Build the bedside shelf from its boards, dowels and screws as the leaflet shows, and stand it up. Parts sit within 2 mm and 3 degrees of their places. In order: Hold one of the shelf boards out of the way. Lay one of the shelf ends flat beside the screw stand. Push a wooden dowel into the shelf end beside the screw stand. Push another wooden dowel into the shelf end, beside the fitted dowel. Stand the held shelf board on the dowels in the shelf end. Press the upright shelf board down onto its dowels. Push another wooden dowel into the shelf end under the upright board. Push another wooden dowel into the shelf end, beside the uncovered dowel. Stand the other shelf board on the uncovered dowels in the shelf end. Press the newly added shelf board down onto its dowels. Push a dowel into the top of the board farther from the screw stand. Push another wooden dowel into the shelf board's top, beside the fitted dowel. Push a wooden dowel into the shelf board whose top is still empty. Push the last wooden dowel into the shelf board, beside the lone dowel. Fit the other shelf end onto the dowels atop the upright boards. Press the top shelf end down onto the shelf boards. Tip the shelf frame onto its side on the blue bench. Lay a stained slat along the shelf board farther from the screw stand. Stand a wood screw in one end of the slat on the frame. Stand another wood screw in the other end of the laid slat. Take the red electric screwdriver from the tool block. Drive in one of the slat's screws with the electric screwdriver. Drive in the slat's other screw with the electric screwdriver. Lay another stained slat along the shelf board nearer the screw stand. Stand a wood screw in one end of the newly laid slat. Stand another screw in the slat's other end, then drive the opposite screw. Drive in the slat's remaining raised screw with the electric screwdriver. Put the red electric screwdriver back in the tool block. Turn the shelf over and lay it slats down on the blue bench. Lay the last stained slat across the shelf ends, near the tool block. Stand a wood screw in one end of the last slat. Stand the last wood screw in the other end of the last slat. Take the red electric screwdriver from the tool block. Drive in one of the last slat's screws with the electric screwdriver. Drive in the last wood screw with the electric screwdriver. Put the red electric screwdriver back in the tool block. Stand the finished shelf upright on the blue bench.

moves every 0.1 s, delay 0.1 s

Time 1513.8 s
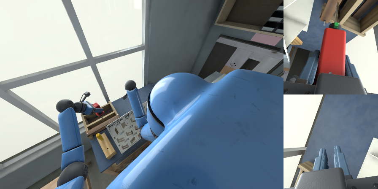C547 R482655402498583555589527463017e510652310 L425649354539579547423501563046e433626256 E445547

R513492507502503501500 L546496529500511500500
L543497527500511500500
L529503517500507500500
R499499499 L513509507500503500500
L503507501
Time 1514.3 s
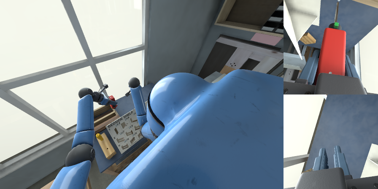C547 R488651406499582558586530459017e510652312 L448649368547579539436501577046e440613268 E445547

L500501499
hold
hold
L500500501
L499502501501500500500
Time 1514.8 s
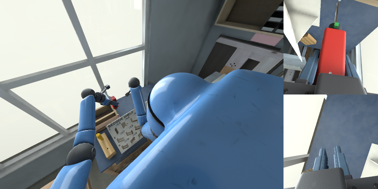C547 R488651406499582558587530459017e511652312 L450651369548579538437501578046e441613269 E445547

L498503501
L498503500
L499502500
L500502499
hold
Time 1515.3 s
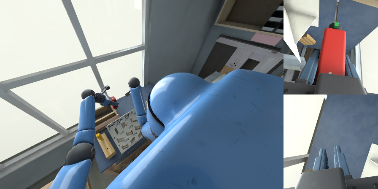C547 R488651406499582558586530459017e511652312 L449653370548579539437500578046e441612269 E445547

hold
hold
L500499499
L500500499
L500502499
